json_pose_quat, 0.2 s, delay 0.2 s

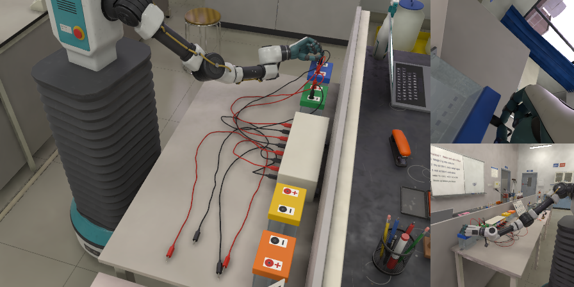R 535 -691 154, -3 -100 6, 100 -2 8, 0, tips 17 37 105, 19 55 107, 6 45 65, -10 42 58, -22 41 52. Base. Camera -954 -1051 1019, 64 37 -67, 50 -87 0
{"arm": {"position": [0.535, -0.691, 0.154], "rotation": [0.530, 0.510, 0.457, -0.500], "gripper": 0.000, "thumb": [0.017, 0.037, 0.105], "index": [0.019, 0.055, 0.107], "middle": [0.006, 0.045, 0.065], "ring": [-0.010, 0.042, 0.058], "little": [-0.022, 0.041, 0.052]}, "base": [0.000, 0.000, 0.000]}

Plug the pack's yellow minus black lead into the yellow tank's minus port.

{"arm": {"position": [0.533, -0.671, 0.156], "rotation": [0.527, 0.507, 0.464, -0.501], "gripper": 0.021, "thumb": [0.016, 0.022, 0.106], "index": [0.017, 0.072, 0.108], "middle": [0.006, 0.043, 0.074], "ring": [-0.010, 0.041, 0.066], "little": [-0.021, 0.039, 0.059]}}
